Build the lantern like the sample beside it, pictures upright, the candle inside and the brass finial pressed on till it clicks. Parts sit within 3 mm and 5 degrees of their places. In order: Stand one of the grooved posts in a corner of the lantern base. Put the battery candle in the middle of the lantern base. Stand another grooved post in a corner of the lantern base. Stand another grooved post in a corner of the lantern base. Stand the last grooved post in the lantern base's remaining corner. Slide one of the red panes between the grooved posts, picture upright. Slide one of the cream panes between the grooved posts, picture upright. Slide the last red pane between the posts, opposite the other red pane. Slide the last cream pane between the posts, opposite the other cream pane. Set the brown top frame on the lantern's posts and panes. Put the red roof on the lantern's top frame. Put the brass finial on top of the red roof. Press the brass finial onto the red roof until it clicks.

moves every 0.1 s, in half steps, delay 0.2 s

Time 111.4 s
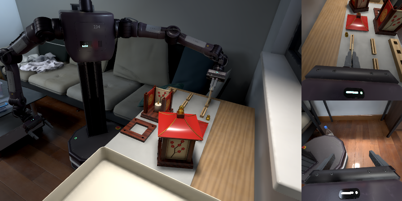C530 R337704485577557473468500405110e300584514 L599614495465567434411499546002e538548552

L463430484500482500500
L443444476500476500500
L434456470500472500500
L433462469500470500500
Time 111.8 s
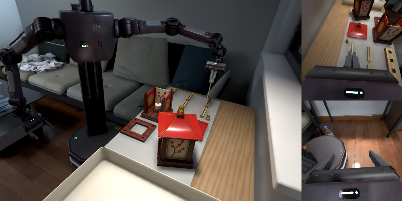C530 R337704485577557473468500405110e300584514 L594600491473567431407500537002e538537563

L431466464500468500500
L429466462500466500500
L426468462500464500500
L426468465499464499500
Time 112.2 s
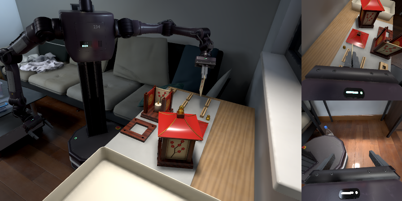C530 R337704485577557473468500405110e300584514 L579592485490567427401500513002e533543587

L424468466499464499500
L426468467499466501500
L426468467499466501500
L426470467500464500500
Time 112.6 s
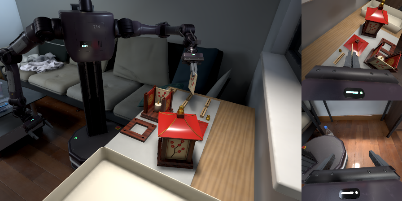C530 R337704485577557473468500405110e300584514 L563585477511567426401500486002e528548596

L427470469501464501500
L427468469501464501500
L427468469500464500500
L427470469500464500500
